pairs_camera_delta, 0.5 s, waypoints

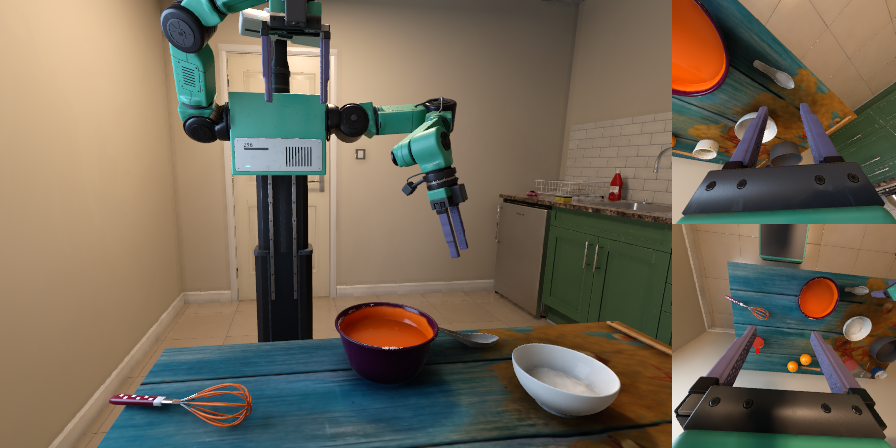R -66 -216 572, -1 98 17, 99 -2 12, 80. L 267 52 741, 29 95 9, 60 -25 76, 47. Camera 398, 0 -99 -17

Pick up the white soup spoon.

R: position x=+0 y=+0 z=+0 rotation rx=+0.0 ry=+0.0 rz=-0.1 | L: position x=-17 y=+104 z=+2 rotation rx=-8.4 ry=-30.5 rz=-16.3
